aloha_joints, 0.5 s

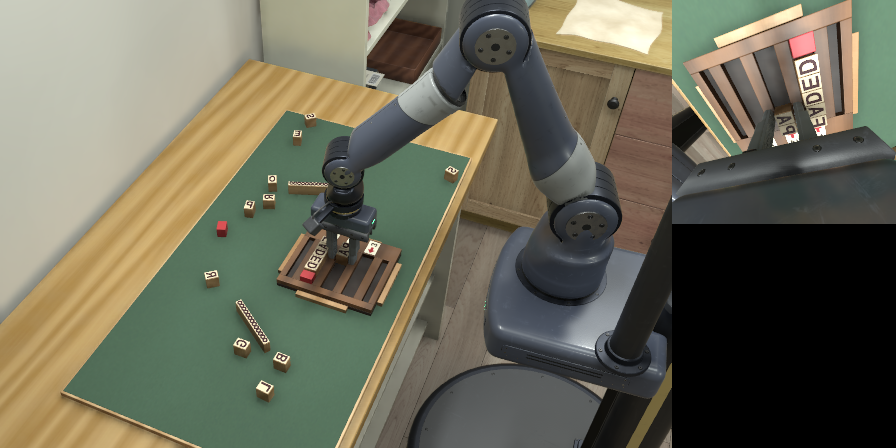R joints -12 37 100 0 43 -74, 453 86 45, 0 0 -100, 100 -7 0, 30. Torso joints 528. Base. Camera 151 1019 1079, 23 -68 -70, -94 -33 1
[-0.214, 0.638, 1.747, 0.001, 0.755, -1.291, 0.27, 0.528, 0.000, 0.000, 0.000]

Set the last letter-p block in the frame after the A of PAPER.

[-0.195, 0.592, 1.680, -0.001, 0.867, -1.222, 0.32, 0.528, 0.000, 0.000, 0.000]
